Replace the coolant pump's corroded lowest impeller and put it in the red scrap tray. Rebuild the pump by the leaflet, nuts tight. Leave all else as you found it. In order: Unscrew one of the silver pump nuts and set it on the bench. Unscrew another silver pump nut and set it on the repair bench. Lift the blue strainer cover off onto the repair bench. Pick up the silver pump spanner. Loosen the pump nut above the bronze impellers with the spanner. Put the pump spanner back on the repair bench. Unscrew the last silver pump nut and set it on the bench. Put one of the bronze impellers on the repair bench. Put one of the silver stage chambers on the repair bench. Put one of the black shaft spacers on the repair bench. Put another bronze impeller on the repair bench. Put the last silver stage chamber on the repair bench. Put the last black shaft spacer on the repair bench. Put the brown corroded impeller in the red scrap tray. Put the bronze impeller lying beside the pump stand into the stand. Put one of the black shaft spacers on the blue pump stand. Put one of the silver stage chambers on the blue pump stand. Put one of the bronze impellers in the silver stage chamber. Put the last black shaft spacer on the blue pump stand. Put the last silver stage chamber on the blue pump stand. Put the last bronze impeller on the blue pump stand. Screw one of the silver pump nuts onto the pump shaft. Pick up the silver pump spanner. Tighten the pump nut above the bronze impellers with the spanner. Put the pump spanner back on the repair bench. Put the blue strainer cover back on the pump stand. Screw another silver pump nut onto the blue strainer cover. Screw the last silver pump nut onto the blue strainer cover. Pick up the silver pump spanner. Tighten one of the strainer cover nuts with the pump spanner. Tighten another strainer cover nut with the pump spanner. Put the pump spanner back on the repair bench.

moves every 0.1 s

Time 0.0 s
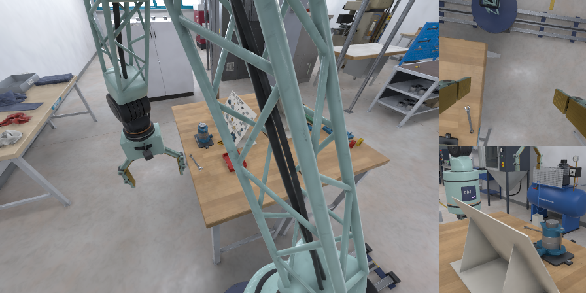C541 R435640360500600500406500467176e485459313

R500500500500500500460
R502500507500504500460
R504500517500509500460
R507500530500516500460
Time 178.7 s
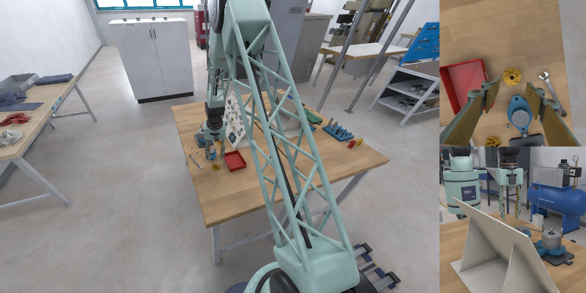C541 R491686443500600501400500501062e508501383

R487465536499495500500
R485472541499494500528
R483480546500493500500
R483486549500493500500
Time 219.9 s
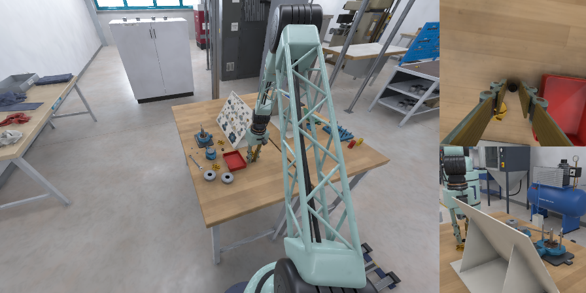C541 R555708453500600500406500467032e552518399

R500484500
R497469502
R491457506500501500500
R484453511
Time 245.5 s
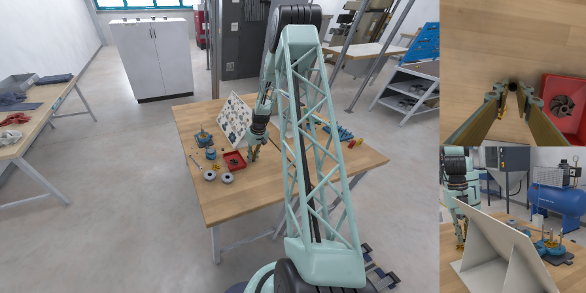C541 R555707453500600500406500467020e552518399

R499478500
R495464502
R490457507
R482456512
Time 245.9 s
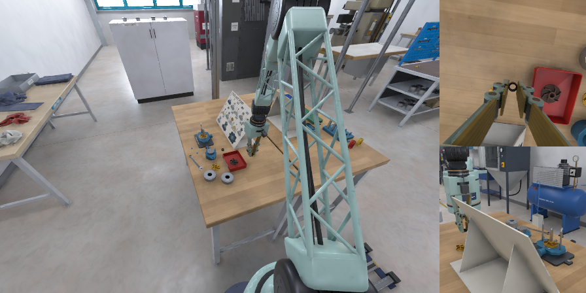C541 R552691455500600501406500467020e550508393

R474460517
R467467522
R463473524
R460479526
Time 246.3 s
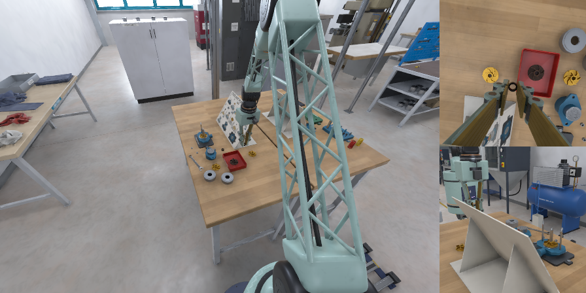C541 R537677465500600500406500467020e541502388

R458483527
R458486528
R457490529
R456493529
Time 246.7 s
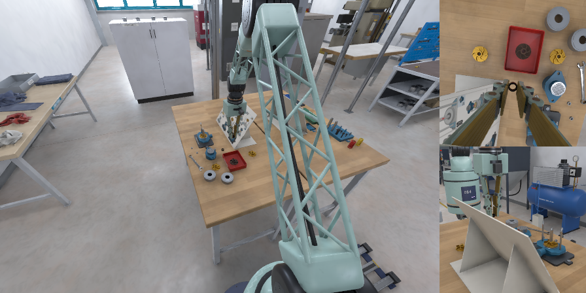C541 R519671477501600499406500467020e530506391

R456495529
R456496528
R456498529
R456499529
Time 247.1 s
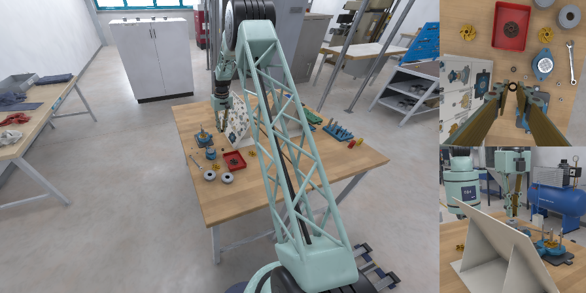C541 R500669489501600499406500467020e519515395

R456501529
R456502529
R456503529
R457504529
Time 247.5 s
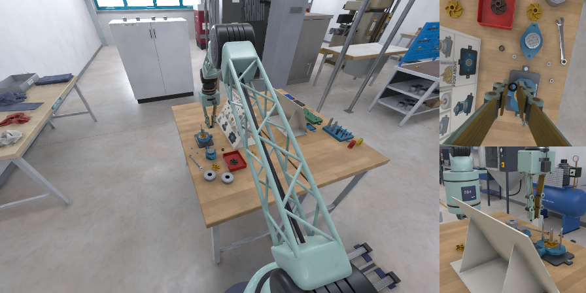C541 R481669502501600498406500467020e508529401

R458507528
R466510523
R475513516
R487513509
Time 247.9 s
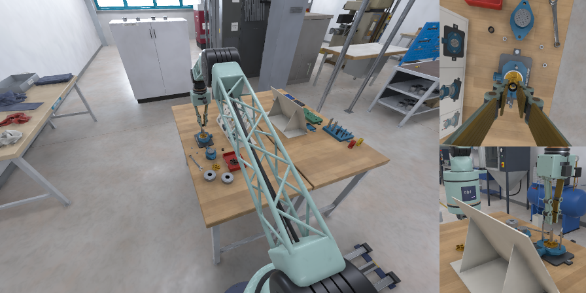C541 R468673511501600499406500466020e499546406

R496513503
R500508501
R501503500
hold
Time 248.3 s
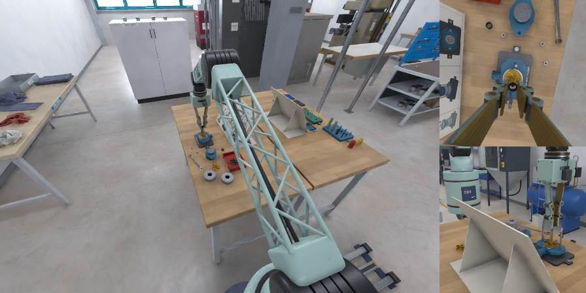C541 R467676511500600500406500467020e499547406

hold
R500501501
R500503501
R500508501
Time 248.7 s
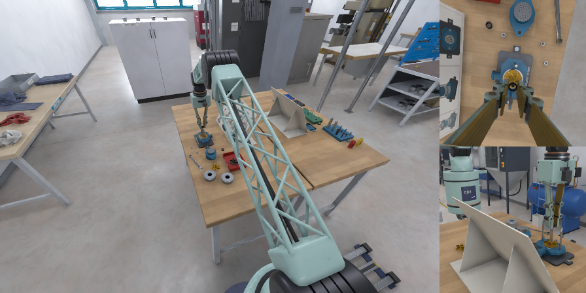C541 R467677511500600500406500467020e499548406

R500511500
R500515500
R500517500
R500523500
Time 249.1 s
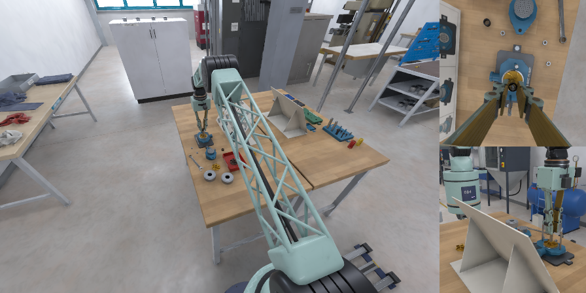C541 R467684511500600500406500467020e499552408

R500526500
R500522500
R500516500
R500507500
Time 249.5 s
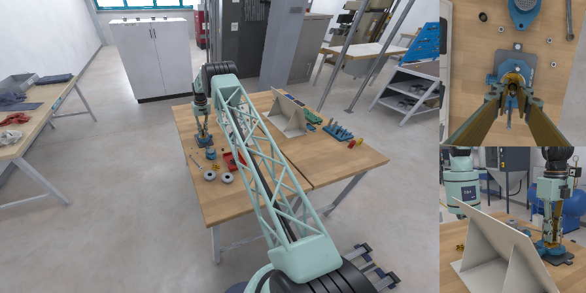C541 R467693511500600500406500467020e498557409

hold
R500500500
hold
R500500500500500500512
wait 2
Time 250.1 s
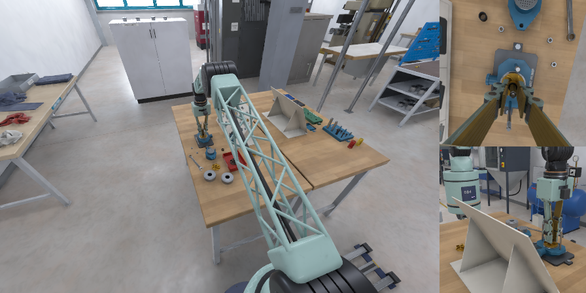C541 R467693511500600500406500467020e498557409

hold
hold
hold
R500498500
R500489500
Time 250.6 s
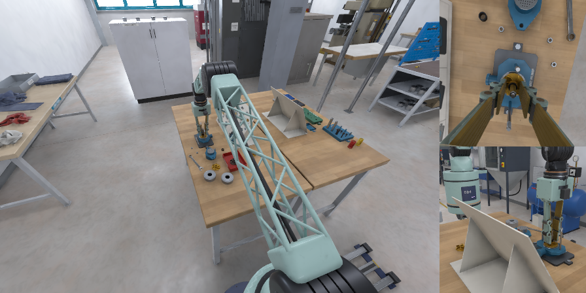C541 R467693511500600500406500467032e498557409

R500477500
R500464500
R500459500
R500465499
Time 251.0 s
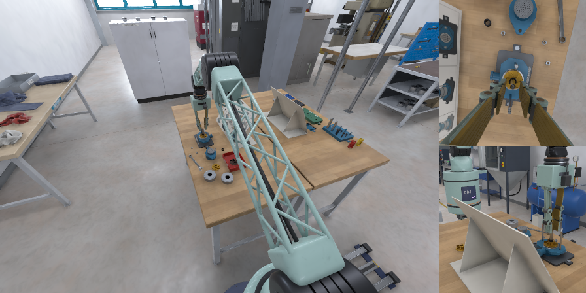C541 R467681511500600501406500467032e499548406

R502477496
R507487486
R513491473
R518491461
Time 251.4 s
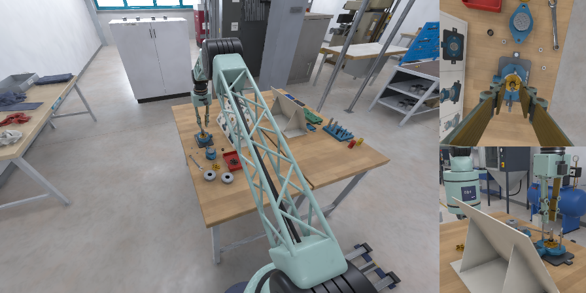C541 R470672505500600501406500467032e501536402

R521493454499500500540
R522496450499500499540
R522497449498500499540
R522498450497500499540
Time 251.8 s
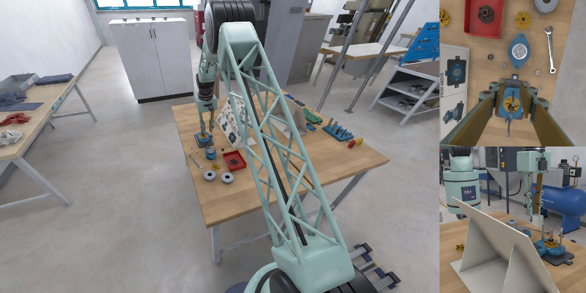C541 R479670484499600502406500467041e506514391

R523498451497500499540
R522499450497500499535
R522500450
R522502450
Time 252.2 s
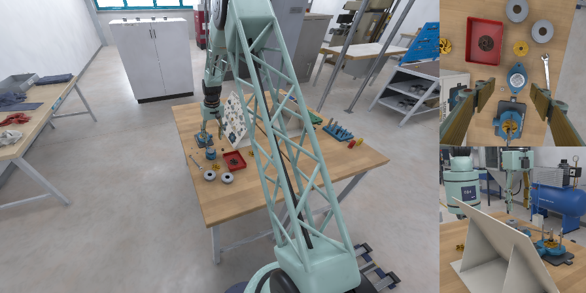C541 R489669462500600502406500466090e511499382

R523504450
R523506451
R522509452
R521513452
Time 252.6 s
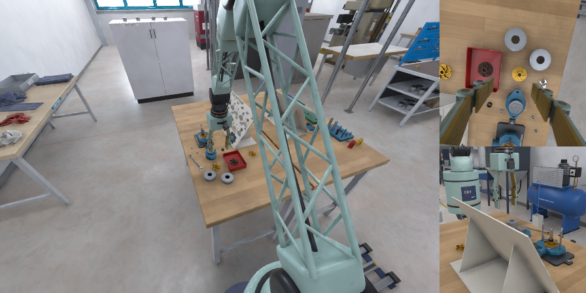C541 R498671443500600502406500467090e515490374

R521516453
R520523456
R518530460
R514538469
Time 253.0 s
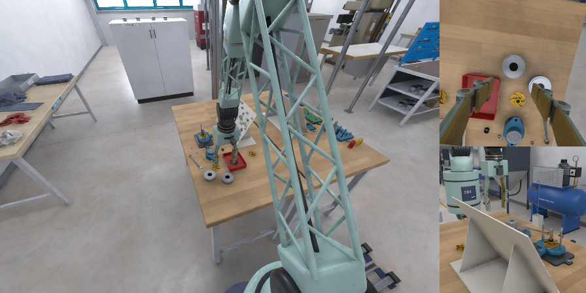C541 R508682421500600501406500467090e518489374

R510541478
R505534488
R502523494
R501511498
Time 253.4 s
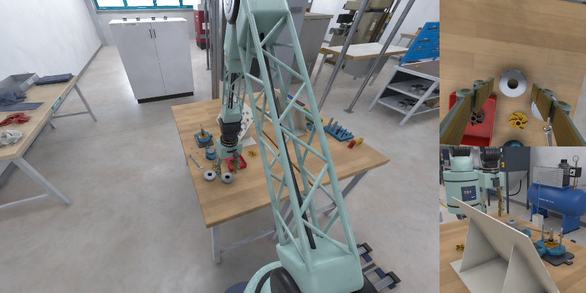C541 R511696414500600500406500467090e517498383

R500504500500500500500
hold
hold
R500510500
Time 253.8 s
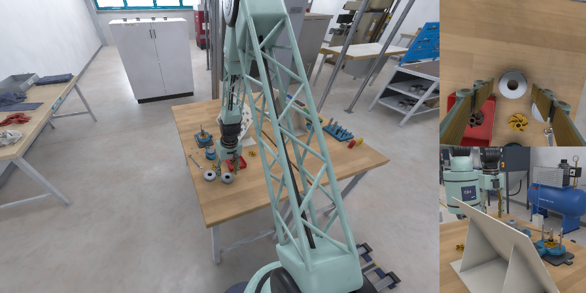C541 R511697414500600500406500467090e517499383

R500519500
R499521500
R500515500
R500507499
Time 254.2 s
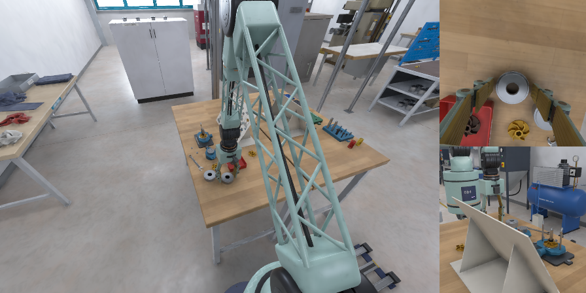C541 R510705414500600500406500467090e516506388

hold
R500500500
R500500500500500500478
hold
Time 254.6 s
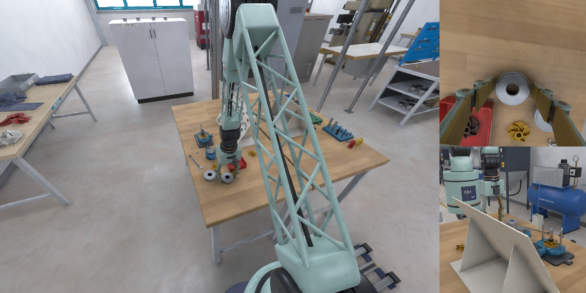C541 R510706414500600500406500467090e516506388

hold
hold
hold
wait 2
R500500501500500500490
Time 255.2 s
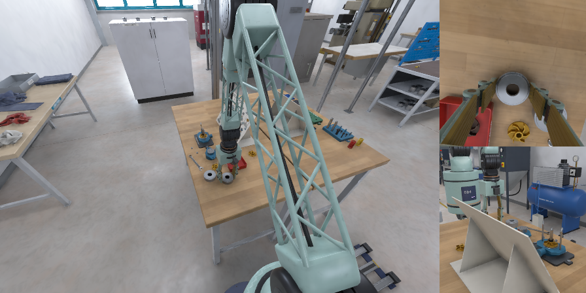C541 R510706414500600500406500467074e516506388

hold
hold
hold
hold
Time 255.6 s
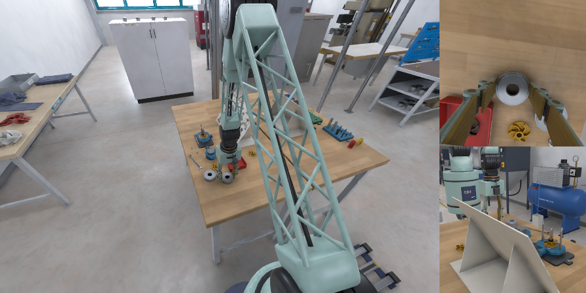C541 R510706414500600500406500467074e516506388

R500489500
R499477502
R497463506
R494456513
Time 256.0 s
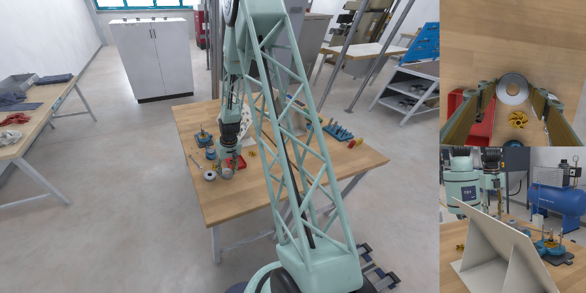C541 R510697415500600500406500467074e517499383

R490455521
R487459529
R484467537
R482472541
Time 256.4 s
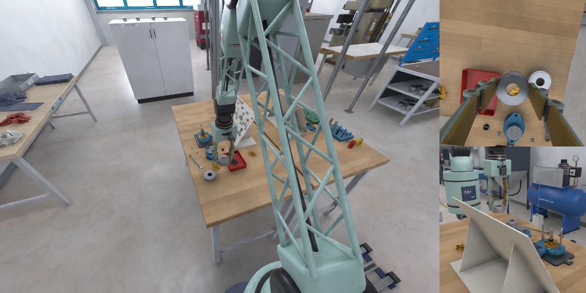C541 R503678430501600498406500467074e516490375

R481478543
R480483545
R479486546
R478489547
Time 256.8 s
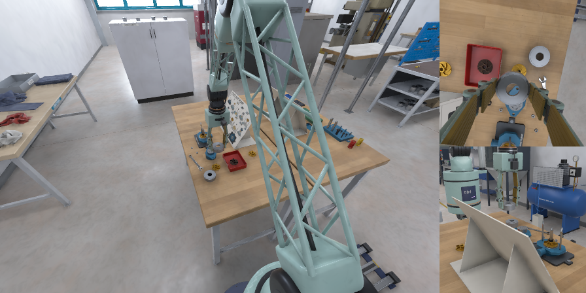C541 R496671447501600498406500467074e513494378

R479492547
R479493548
R479495548
R479497548
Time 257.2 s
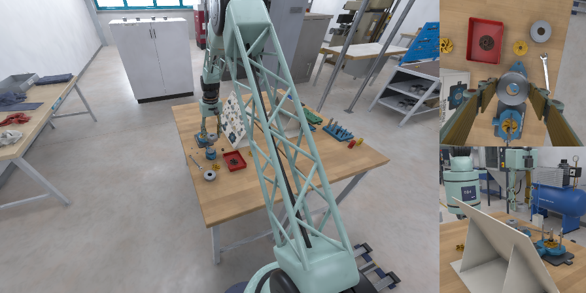C541 R486667470501600497406500467074e509504385

R478499548
R478500548
R478501548
R479503548
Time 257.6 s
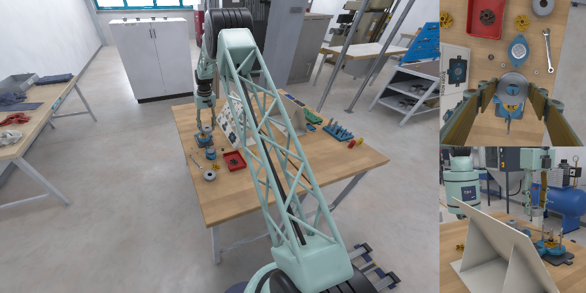C541 R476667491501600497406500467074e504520395

R479504547
R480506546
R483509537
R488512527
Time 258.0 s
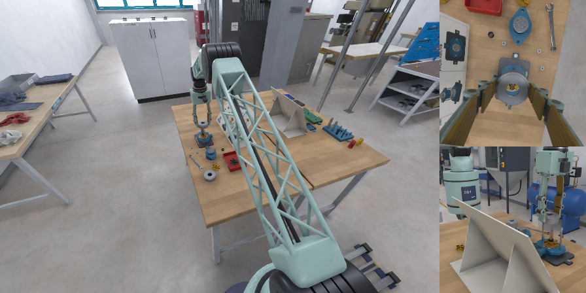C541 R468670508501600497406500467074e500542404

R494513514
R499513505
R500508500
hold
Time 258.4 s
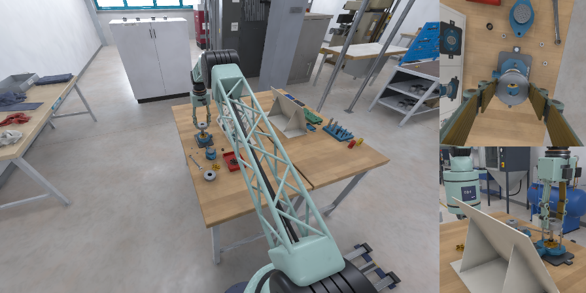C541 R467675511500600500406500467074e499547406

hold
hold
R501501500
R501504500
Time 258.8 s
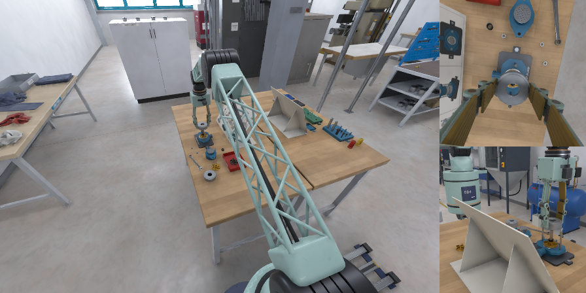C541 R467675511500600500406500467074e499547406

R500512500
R500521500
R500528500
R500531500
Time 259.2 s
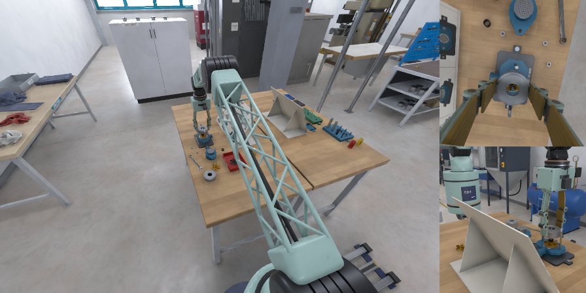C541 R467685511500600499406500467074e498552408

R500529500
R500524500
R500517500
R500509500
